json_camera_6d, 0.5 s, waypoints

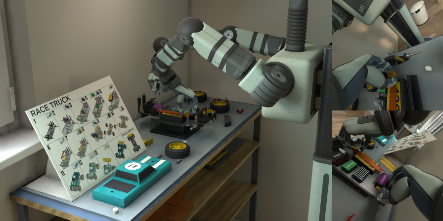R -18 -69 2006, 23 93 30, -52 38 -77, 15, tips 14 20 91, 14 59 91, 5 37 62, -8 34 55. L 80 7 1893, 1 94 35, -99 5 -11, 23, tips 13 -21 104, 20 -57 105, 5 -57 105, -9 -34 55. Base. Camera 772, -1 -94 -35
{"right": {"position": [-0.018, -0.069, 2.006], "rotation": [0.825, -0.023, -0.565, -0.516, 0.377, -0.769], "gripper": 0.015, "thumb": [0.014, 0.020, 0.091], "index": [0.014, 0.059, 0.091], "middle": [0.005, 0.037, 0.062], "ring": [-0.008, 0.034, 0.055]}, "left": {"position": [0.080, 0.007, 1.893], "rotation": [0.116, 0.351, -0.929, -0.993, 0.046, -0.106], "gripper": 0.023, "thumb": [0.013, -0.021, 0.104], "index": [0.020, -0.057, 0.105], "middle": [0.005, -0.057, 0.105], "ring": [-0.009, -0.034, 0.055]}, "base": [0.000, 0.000, 0.000]}

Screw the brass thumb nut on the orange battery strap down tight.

{"right": {"position": [-0.018, -0.068, 2.006], "rotation": [0.825, -0.024, -0.565, -0.516, 0.377, -0.769], "gripper": 0.015, "thumb": [0.014, 0.019, 0.091], "index": [0.014, 0.059, 0.091], "middle": [0.005, 0.037, 0.062], "ring": [-0.008, 0.033, 0.055]}, "left": {"position": [0.081, 0.007, 1.894], "rotation": [0.115, 0.353, -0.929, -0.993, 0.046, -0.105], "gripper": 0.015, "thumb": [0.013, -0.025, 0.104], "index": [0.020, -0.053, 0.105], "middle": [0.005, -0.053, 0.105], "ring": [-0.009, -0.033, 0.055]}, "base": [0.000, 0.000, 0.000]}
